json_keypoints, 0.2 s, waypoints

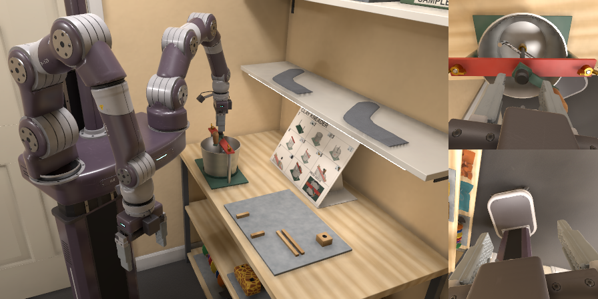R 317 -143 260, 0 0 -100, 0 -100 0, 94. L -64 595 229, 1 -1 -100, 75 -67 1, 50. Base. Camera 894 -563 882, -56 69 -45, 78 63 1
{"right": {"points": [317.6, -143.3, 379.5, 317.5, -86.5, 259.4, 317.5, -200.5, 259.6]}, "left": {"points": [-64.5, 596.8, 349.5, -37.9, 572.0, 229.9, -89.9, 618.4, 229.0]}, "base": [0.0, 0.0, 0.000]}

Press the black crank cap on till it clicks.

{"right": {"points": [317.6, -143.7, 379.5, 317.5, -86.8, 259.5, 317.5, -200.8, 259.5]}, "left": {"points": [-61.3, 585.6, 387.7, -34.6, 560.6, 268.2, -86.6, 607.0, 267.2]}, "base": [-0.1, 0.0, 0.000]}
